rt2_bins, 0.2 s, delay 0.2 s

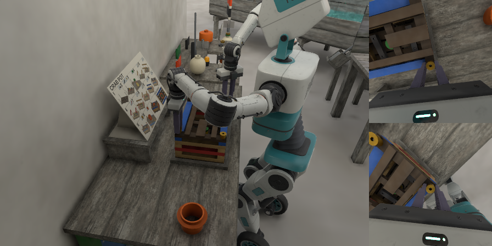R 308 7 186, 0 0 -100, -57 -82 0, 28. L 380 378 185, 0 0 -100, -28 96 0, 28. Base. Camera -157 1178 900, 43 -69 -58, -85 -53 -1

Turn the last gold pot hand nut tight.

0 128 128 128 128 127 54 226 128 128 128 129 127 120 228 128 128 128
